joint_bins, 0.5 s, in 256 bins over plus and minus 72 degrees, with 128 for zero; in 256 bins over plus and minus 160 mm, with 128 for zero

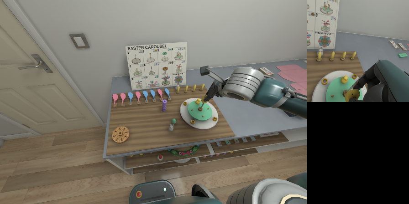R joints 81 90 -81 137 53 -80 94, 430 -313 218, 12 15 -98, 77 -64 0, 6, tips 15 32 124, 16 59 126, 7 45 62, -10 43 56, -22 42 51. Torso joints 754. Base. Camera 126 -17 619, 61 -9 -78, -15 -99 0

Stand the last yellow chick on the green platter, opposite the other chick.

105 127 110 120 94 149 150 0 128 128 128 128 128 128 128 128 128 128 128 128 128 128 128 128 128 128 128
